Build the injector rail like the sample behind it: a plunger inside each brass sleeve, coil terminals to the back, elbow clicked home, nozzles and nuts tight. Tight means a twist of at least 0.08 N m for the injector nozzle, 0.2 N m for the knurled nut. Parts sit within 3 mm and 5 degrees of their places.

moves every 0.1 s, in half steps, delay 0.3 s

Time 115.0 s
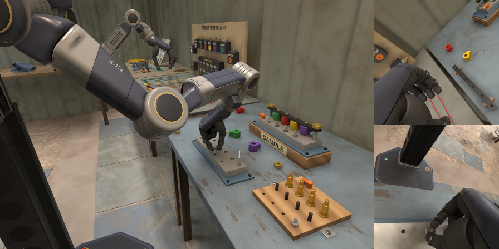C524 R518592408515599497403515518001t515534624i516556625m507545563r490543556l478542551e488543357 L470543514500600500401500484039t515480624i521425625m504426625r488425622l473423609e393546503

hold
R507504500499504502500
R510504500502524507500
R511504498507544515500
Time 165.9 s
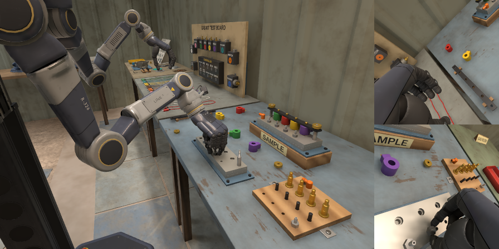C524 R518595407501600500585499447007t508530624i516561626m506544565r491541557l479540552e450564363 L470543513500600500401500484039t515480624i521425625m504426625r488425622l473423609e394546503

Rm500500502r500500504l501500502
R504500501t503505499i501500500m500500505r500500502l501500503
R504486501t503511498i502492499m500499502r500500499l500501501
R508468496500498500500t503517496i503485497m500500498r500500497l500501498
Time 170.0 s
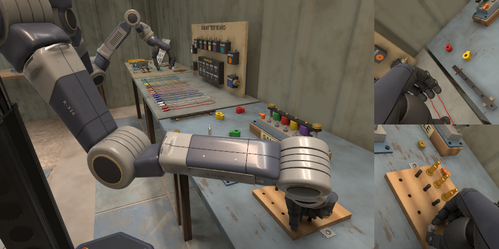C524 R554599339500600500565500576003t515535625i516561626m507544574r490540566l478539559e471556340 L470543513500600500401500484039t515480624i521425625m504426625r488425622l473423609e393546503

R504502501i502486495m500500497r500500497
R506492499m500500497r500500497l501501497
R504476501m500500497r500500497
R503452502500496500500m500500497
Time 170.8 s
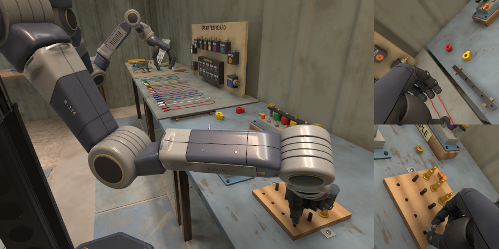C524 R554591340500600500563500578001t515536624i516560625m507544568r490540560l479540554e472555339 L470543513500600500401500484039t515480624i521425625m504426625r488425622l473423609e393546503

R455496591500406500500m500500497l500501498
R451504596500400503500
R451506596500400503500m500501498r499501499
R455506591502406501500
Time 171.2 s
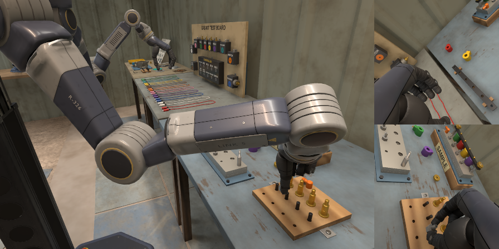C524 R547582353501600500520500598001t515536624i517559625m507544565r491541557l479540552e477552340 L470543513500600500401500484039t515480624i521425625m504426625r488425622l473423609e393546503

R459504586502414501500e514492515
R460504585502416501500r500502499l500501500e518482496
R459504586502412501500e528470489
R459512582500414503500e530468503
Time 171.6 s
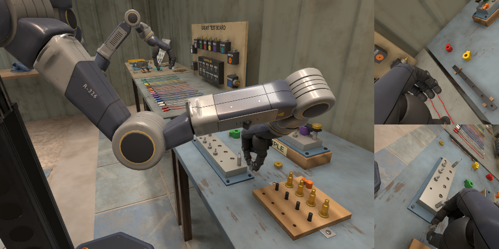C524 R535582373501600500450500587001t515536624i517559625m507545563r490542556l479541551e483547345 L470543513500600500401500484039t515480624i521425625m504426625r488425622l473423609e393546503

R464524575500422503500e523476522
R473530560502440501500e511490526
R487532535500466500500
R499526514500486500500
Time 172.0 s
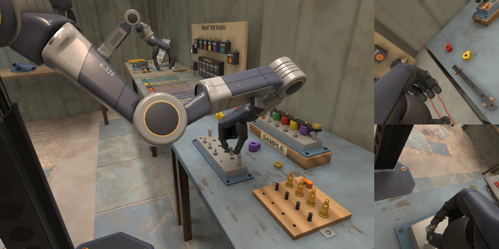C524 R525583391500600499408500540001t515536624i517559625m507545563r490543556l478542551e492538349 L470543513500600500401500484039t515480624i521425625m504426625r488425622l473423609e393546503

hold
hold
R507506500502502501500
Rt503515495
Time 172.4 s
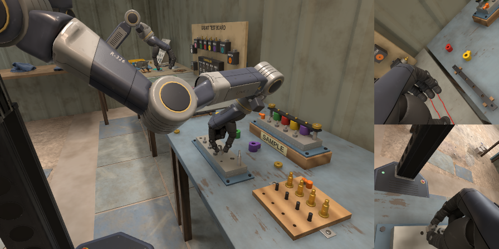C524 R522588398500600499401500517001t515536624i517559625m507545563r490543556l478542551e493537353 L470543514500600500401500484039t515480624i521425625m504426625r488425622l473423609e393546503

R507510500
R507520500
R506526502
R508524503
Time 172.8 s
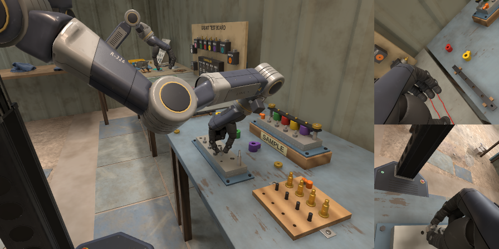C524 R522588398500600500402500518001t515536624i517559625m507545563r490543556l478542551e493537353 L470543514500600500401500484039t515480624i521425625m504426625r488425622l473423609e393546503

R508520503
R506516502
R507516500
R507516500
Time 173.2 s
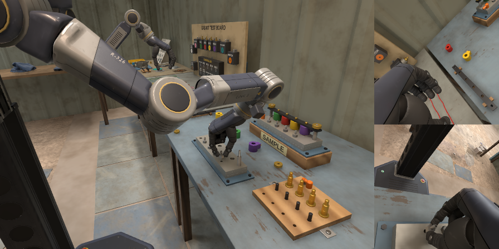C524 R522592398500600500402500518002t516536624i517559625m507545563r490543556l478542551e493537354 L470543513500600500401500484039t515480624i521425625m504426625r488425622l473423609e393546503

R507514500
hold
hold
R508508499500546500500
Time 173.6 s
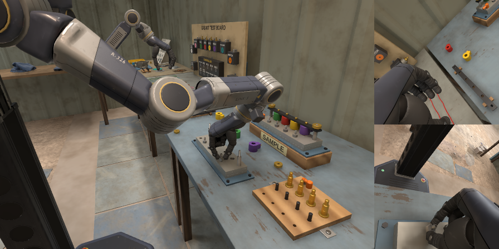C524 R522594398500600500402500518002t516536624i517559625m507545563r490543556l478542551e492538355 L470543514500600500401500484039t515480624i521425625m504426625r488425622l473423609e393546503

R510508497500592500500
R508506496502612501500
R506506495500614500500
R505506496500614500500t504515495i501485494
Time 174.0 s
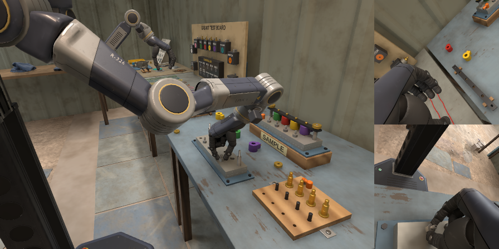C524 R522594398500600500408500540001t516536624i517559625m507545563r490543556l478542551e488543349 L470543514500600500401500484039t515480624i521425625m504426625r488425622l473423609e393546503

R505506496500612500500e376570476
R505506496500612500500
R502506497500612500500
R502506497502614501500
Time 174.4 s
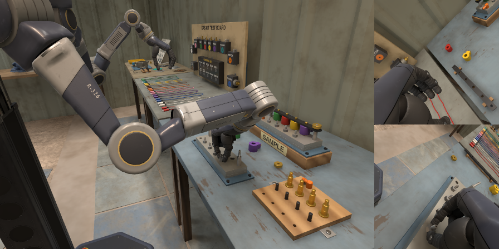C524 R522594398500600500468500595002t516536624i516559625m507545563r490543556l478542551e468557342 L470543513500600500401500484039t515480624i521425625m504426625r488425622l473423609e393546503

R502506497500612500500
R501506498500606500500
R501506498500602500500
R500506500500598500500
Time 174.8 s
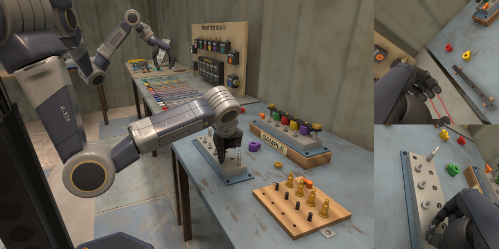C524 R522594397499600500549500587002t517536624i516559625m507545563r490543556l478542551e446566346 L470543513500600500401500484039t515480624i521425625m504426625r488425622l473423609e393546503

R502506501500594500500t501515495i502486495
R502506501500596500500
R500506503500600500500
R502506504499606502500
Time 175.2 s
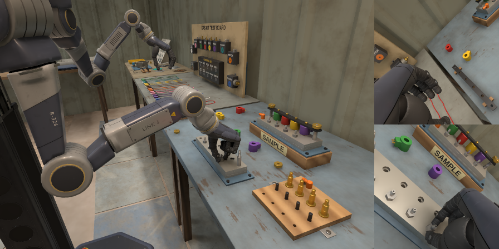C524 R522594397499600500595501530002t517536624i516559625m507545563r490543556l478542551e438567349 L470543514500600500401500484039t515480624i521425625m504426625r488425622l473423609e394546503

R502506504499610502500
R503506502498604499500
R503504502498582499500
R503504502499560502500
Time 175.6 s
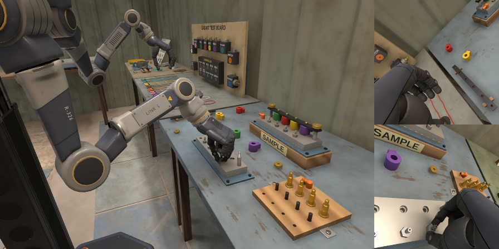C524 R521594397499600501590501456002t516535624i516559625m507545563r490543556l478542551e453564353 L470543513500600500401500484039t515480624i521425625m504426625r488425622l473423609e394546503

R503506502499550502500
R506504502499548502500e505492536
R506504502500536500500e491500533
R504506501500518500500
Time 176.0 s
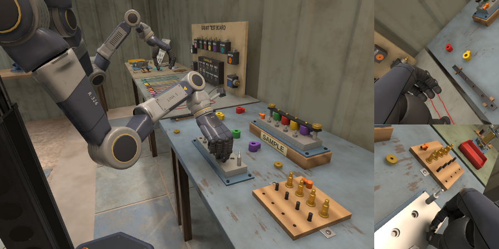C524 R521594397500600500552500415002t515535624i516559625m507545563r490543556l478542551e463560362 L470543514500600500401500484039t515480624i521425625m504426625r488425622l473423609e393546503

hold
hold
R504504501500498500500t502511497i501490497
R504504501500496500500t501503499i501497499
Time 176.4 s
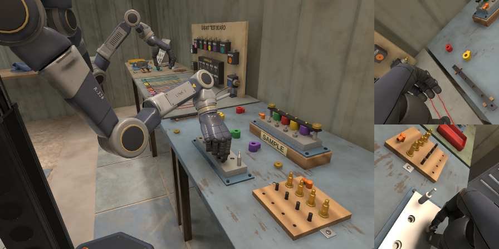C524 R521594397500600500533500406002t515535624i516559625m507545563r490543556l478542551e464559367 L470543514500600500401500484039t515480624i521425625m504426625r488425622l473423609e394546503

R506506502500492500500t500499500i500501500
R506506502500484500500t500498500i500502500
R507506500502454501500t500497500i499503500
R508504499502420501500t500496500i499503500
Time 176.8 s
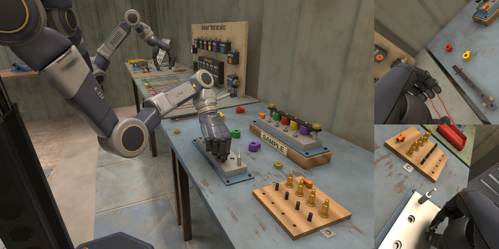C524 R521594397500600500535500406003t515535625i516560625m507545563r490543556l478542551e463559367 L470543513500600500401500484039t515480624i521425625m504426625r488425622l473423609e394546503

R506504499500400500500i500502500
R504504501498392499500
R504504501498394499500i500499500
R504502501500398500500t500499500i499500500m500500502r500499502l500499501
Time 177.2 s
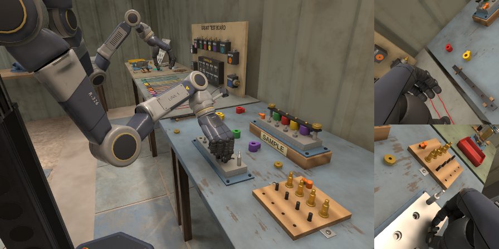C524 R522595397499600501571501430009t515531625i515563625m507545563r490543556l478542551e454564357 L470543514500600500401500484039t515480624i521425625m504426625r488425622l473423609e394546503

R504504501501402498500m500498506r500498506l501498505
R504504501501404498500i500501500m500499505r500498504l500499503
R503504500501406498500i500501500m499499507r500497504l501498506
R504504498500404500500r500498504
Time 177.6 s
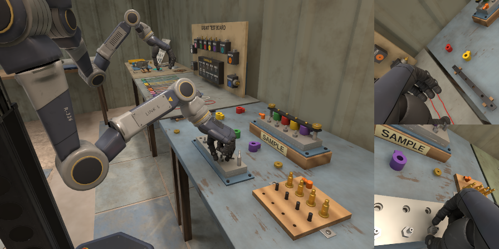C524 R522594397499600500600501500010t515530625i515563625m507545563r490543557l478541551e440567350 L470543513500600500401500484039t515480624i521425625m504426625r488425622l473423609e394546503

R503506500500402500500m499501504
R504506501500396500500m500500502l500500502
R503506500500390500500m500500502r500500502
R503504500502388501500m500500502l500500501
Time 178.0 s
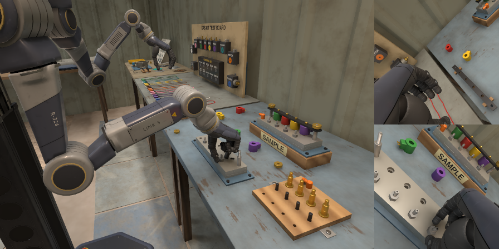C524 R522594397500600500575501566010t515529625i515565625m506543571r490539563l479539558e442567350 L470543514500600500401500484039t515480624i521425625m504426625r488425622l473423609e394546503

R502504501502388501500m500500502r500501501
R503504500500386500500r500501501
R503504500500386500500
R503504500499388502500
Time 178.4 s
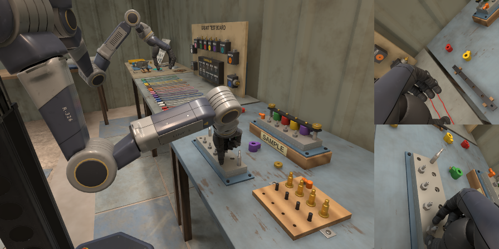C524 R522594398500600500504500600010t515529625i515565625m506544573r490539565l479539559e461561347 L470543513500600500401500484039t515480624i521425625m504426625r488425622l473423609e393546503

R504506501499390502500
R506506499502390501500
R507506498502400501500
R507506500500440500500
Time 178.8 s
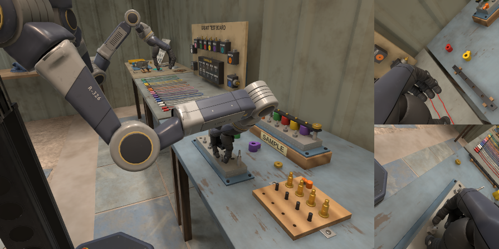C524 R522594398500600500428500569010t515529625i515565625m506544574r490540566l479539559e482549351 L470543513500600500401500484039t515480624i521425625m504426625r488425622l473423609e393546503

R507506500500480500500
hold
hold
hold
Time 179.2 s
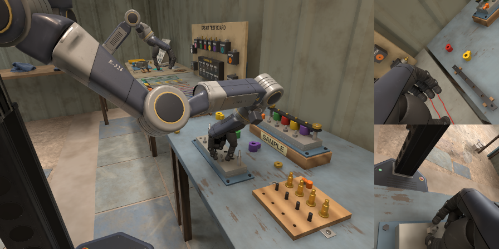C524 R522594398500600500402500518010t515529625i515565625m506544574r490540566l479539559e490541357 L470543514500600500401500484039t515480624i521425625m504426625r488425622l473423609e393546503

Rt500502500i500499500
Rt500506500i500495500
hold
Rt500505500i500495500
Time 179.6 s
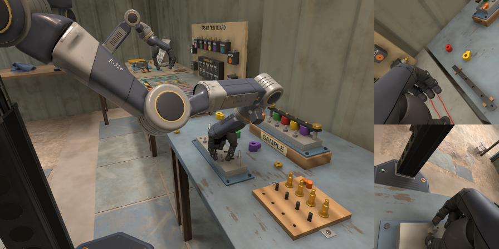C524 R522594397500600500402500518010t515529625i515565625m506544574r490540566l479539559e490541357 L470543513500600500401500484039t515480624i521425625m504426625r488425622l473423609e393546503

Rt500505500i501495500
Rt501503499i501497499
Rt501509497i501491497m500500498r500500498l500500499
Rt502515494i502486494m500500497r500500497l501500497
Rt502516494i503485494
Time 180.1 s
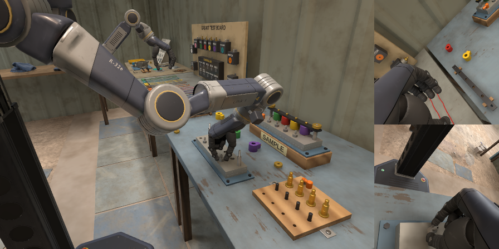C524 R522594397500600500402500519003t515534625i516560626m506544574r490540566l479539559e490541357 L470543514500600500401500484039t515480624i521425625m504426625r488425622l473423609e393546503

R506506502500528500500t502516494i503485494m500500497r500500497e477526468
R504506501500572500500m500500497r500500497l501501497
R504504501502602501500m500500497
R506504499502610501500t502516495i501486495m500500497r500500497
R504504501499612502500m500500497r500500497l500500498
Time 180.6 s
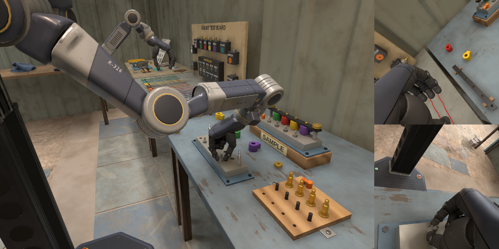C524 R522595398501600500409501542001t515535624i517558625m506544570r490540562l479539556e486544353 L470543514500600500401500484039t515480624i521425625m504426625r488425622l473423609e393546503

R504504501499612502500
R504504501500612500500m500500497r500501498l500500498
R504504501500610500500
R506504502500610500500
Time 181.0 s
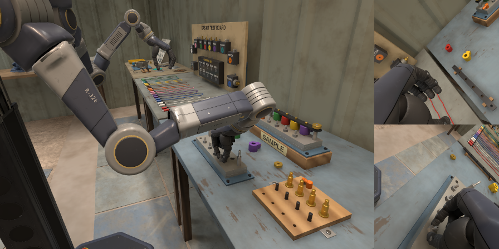C524 R522595398500600500471500596001t514535624i516559625m506544567r491540559l479540553e468558347 L470543513500600500401500484039t515480624i521425625m504426625r488425622l473423609e393546503

R506504502500610500500t503516494m500501498r499501499l500501499
R504504501500608500500
R506504499500602500500
R506504502500596500500m500500499r500501499l500501499
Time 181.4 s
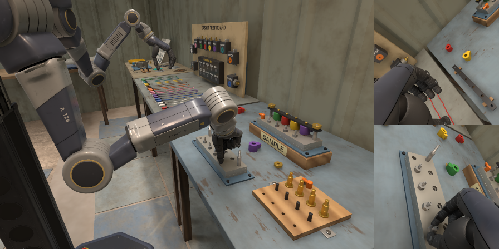C524 R522595397499600500552501586002t515535624i516558625m506544564r491541557l479540552e446566349 L470543513500600500401500484039t515480624i521425625m504426625r488425622l473423609e393546503

R506504502500594500500
R504504501500594500500
R504504501500596500500
R504504501499600502500
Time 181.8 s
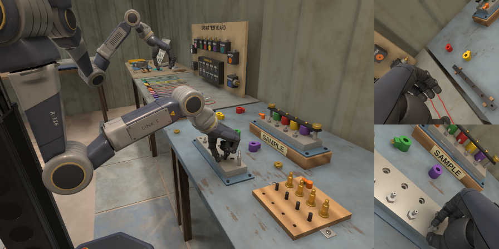C524 R522595397499600500596501528002t515535624i516558625m507545563r490542556l478541551e438567350 L470543514500600500401500484039t515480624i521425625m504426625r488425622l473423609e394546503

R506504499499604502500
R506504499497608500500e577484537
R506504499499612502500
R506504499499612502500
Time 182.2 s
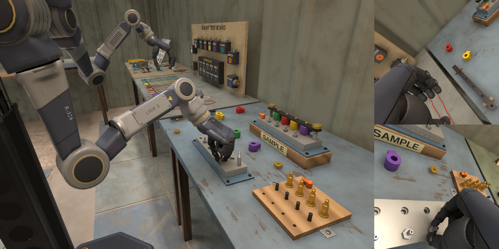C524 R522595397500600501590501456002t514534624i516558625m507545563r490542556l478542551e448565354 L470543514500600500401500484039t515480624i521425625m504426625r488425622l473423609e394546503

R504504501498580503500
R504502501498534503500
Rt505517495r500501500
hold
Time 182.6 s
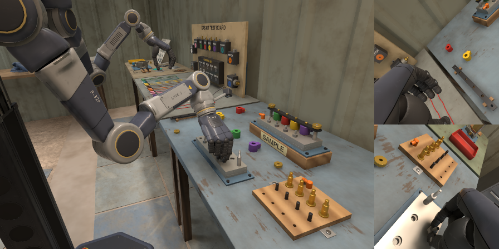C524 R522595397501600500537500407002t513535624i516558625m507545563r490542556l478542551e463559366 L470543514500600500401500484039t515480624i521425625m504426625r488425622l473423609e394546503

Rt505516495i502489496
Rt502507498i501495498
R506504499500498503500t499500500i500501500r500499500
R506504499500494503500t500498500i500502500
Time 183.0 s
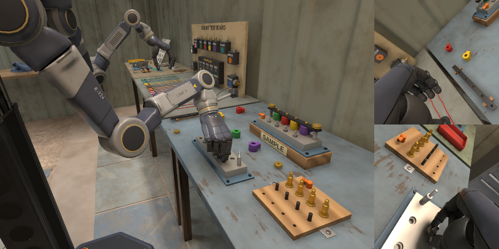C524 R522595397501600500534500406002t514534624i516558625m507545563r490543556l478542551e464559367 L470543513500600500401500484039t515480624i521425625m504426625r488425622l473423609e394546503

R504504501499490502500t500497500i500503500
R504506501499464502500t500497499i499504500
R503506500499428502500i499503500
R503504500500404500500t500498500m500500502r500500501l500499501
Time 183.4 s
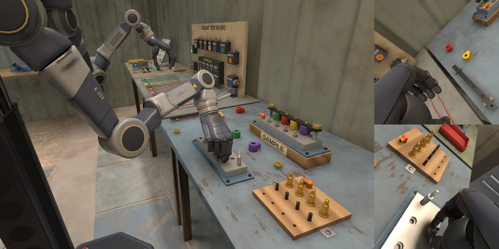C524 R522594397500600500537500407006t513532625i516560625m507545563r490542556l478542551e464559366 L470543514500600500401500484039t515480624i521425625m504426625r488425622l473423609e394546503

R502504501500394500500
R502504501500392500500r500500502
R503504502500396500500t501500500m500499503l500500501
R504504501500400500500i500501500m500498504r500498503l501498503
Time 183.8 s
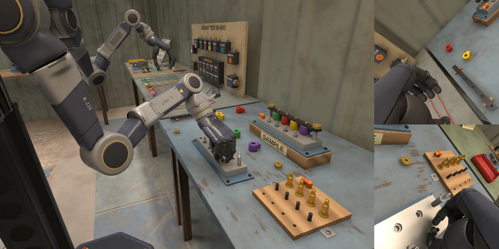C524 R522595397500600500586500449010t513529624i515563625m507545564r490542557l478541551e451565355 L470543513500600500401500484039t515480624i521425625m504426625r488425622l473423609e394546503

R504504501501404498500m500500503r500497504l501499505
R504504501501406498500t501500500m500498504r500499506l501499503
R504504501500406500500m500498504l500500502
R503506500500404500500m500498504r500501503l500500502
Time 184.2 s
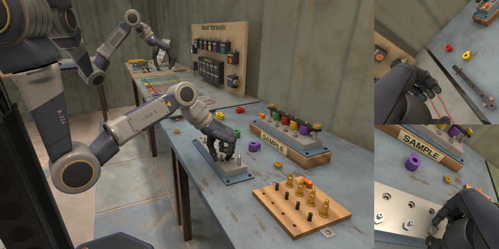C524 R522595398499600500598501522010t514529624i515564625m507543567r491540560l479539554e438567350 L470543514500600500401500484039t515480624i521425625m504426625r488425622l473423609e394546503

R503506500500398500500m500500502r500500502
R503506500500390500500m500501502
R503504500502388501500l500500502
R503504500502388501500e587472477
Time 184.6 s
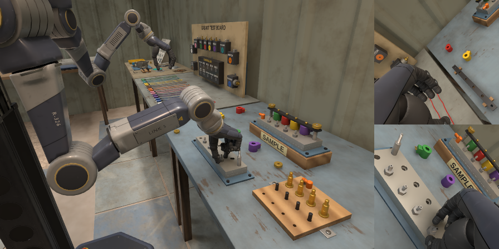C524 R522595398500600499559500581009t514529624i515564625m507541571r491540565l479539557e444566349 L470543514500600500401500484039t515480624i521425625m504426625r488425622l473423609e394546503

R503504500500386500500m499501501
R504506498499386502500
R503506500499388502500m500501501
R504504501500390500500m500501501
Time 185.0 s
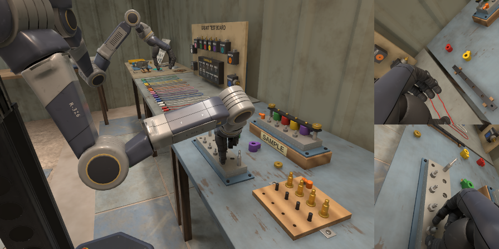C524 R522594398501600500479500598010t515529624i515564625m507542573r491540565l478539559e466559346 L470543513500600500401500484039t515480624i521425625m504426625r488425622l473423609e393546503

R504504501502388501500m500501501
R506506499500392500500
R507506500500428500500
R507506500499470502500
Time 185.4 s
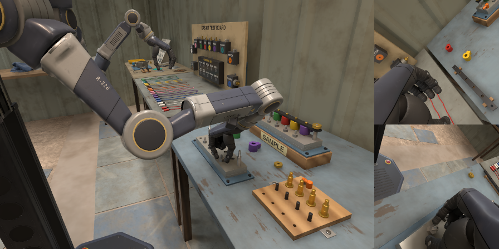C524 R522594398500600500413500549010t515529624i515564625m506543574r491540565l478539559e486546351 L470543514500600500401500484039t515480624i521425625m504426625r488425622l473423609e393546503

hold
hold
hold
hold
